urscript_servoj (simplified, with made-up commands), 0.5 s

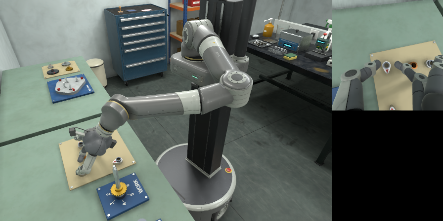R joints -67 100 -82 105 93 57 61, 715 38 910, 52 -30 -80, -47 -88 3, 36, tips 0 -30 175, 30 122 159, 0 29 178, -30 125 157. Torso joints 862. Base. Camera 848 678 1551, -54 -62 -58, -75 66 -1
servoj([-1.1758, 1.7511, -1.4346, 1.8267, 1.6265, 0.9967, 1.0707])
rq_move(195)
set_thumb([0.000, -0.030, 0.175])
set_index([0.030, 0.122, 0.159])
set_middle([0.000, 0.029, 0.178])
set_ring([-0.030, 0.125, 0.157])
set_torso([0.862])
set_base([0.000, 0.000, 0.0000])

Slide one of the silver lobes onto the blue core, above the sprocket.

servoj([-1.1731, 1.7786, -1.3935, 1.8070, 1.6742, 0.9546, 1.0841])
rq_move(196)
set_thumb([0.000, -0.030, 0.176])
set_index([0.030, 0.125, 0.156])
